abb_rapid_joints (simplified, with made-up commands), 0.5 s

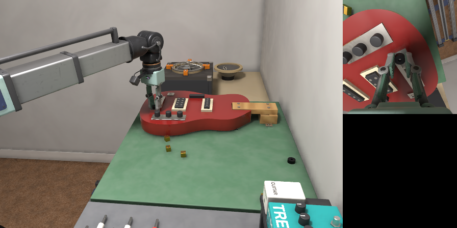R joints 37 93 156 157 0 -94 167, 662 -469 78, 0 0 -100, 42 91 0, 19. Torso joints 621. Base. Camera -322 -708 526, 88 16 -44, 16 -99 -5
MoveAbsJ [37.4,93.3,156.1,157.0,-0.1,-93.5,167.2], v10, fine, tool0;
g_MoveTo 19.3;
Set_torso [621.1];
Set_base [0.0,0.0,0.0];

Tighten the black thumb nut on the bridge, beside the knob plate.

MoveAbsJ [37.4,93.2,155.9,156.8,-0.1,-93.4,156.2], v10, fine, tool0;
g_MoveTo 29.5;
